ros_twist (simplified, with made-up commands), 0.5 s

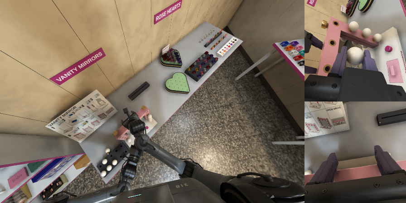R 411 131 279, 51 35 -78, 57 -82 0, 80. L 265 65 230, 87 -41 -29, -38 -16 -91, 35. Base. Head -10 68. Camera 216 -10 988, 37 -6 -93, -17 -98 0

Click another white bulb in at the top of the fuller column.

right_twist: {linear: {x: 0.000, y: 0.000, z: 0.000}, angular: {x: 0.00, y: 0.00, z: 0.00}}
right_gripper: {position: 0.080}
left_twist: {linear: {x: 0.163, y: -0.156, z: 0.042}, angular: {x: 0.38, y: -0.51, z: 0.13}}
left_gripper: {position: 0.000}
cmd_vel: {linear: {x: 0.000, y: 0.000}, angular: {z: 0.000}}
head: {pan: 0.00, tilt: 0.00}
